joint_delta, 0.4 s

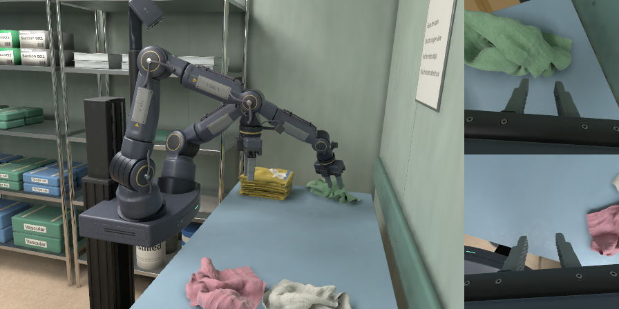R joints -68 30 -65 97 7 72 -22, 422 -140 1071, 0 0 -100, 42 -91 0, 41. L joints -16 60 -43 63 -5 42 62, 684 337 918, 32 36 -88, 87 -48 12, 38. Torso joints 513. Base. Camera 664 -1243 1409, -25 94 -24, 96 27 3

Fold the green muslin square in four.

L551530513372555622569500 B500500500
